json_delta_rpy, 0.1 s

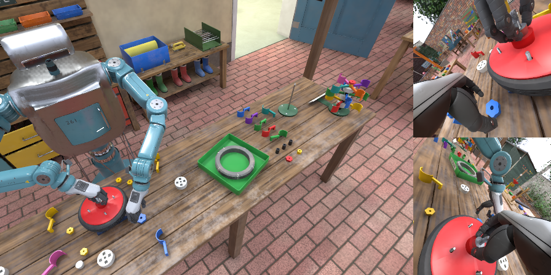R 518 -82 122, 0 -1 -100, 69 72 -1, 23, tips 15 28 125, 24 65 125, 7 66 125. L 628 30 52, 0 0 -100, -61 79 0, 36, tips 15 -11 124, 15 -82 125, 6 -44 75. Base. Camera 1161 55 946, -59 37 -72, 57 82 -4

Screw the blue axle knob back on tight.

{"right": {"grip": 0.36, "middle": {"middle_x": 0.0, "middle_y": -1.3, "middle_z": 0.0}}}
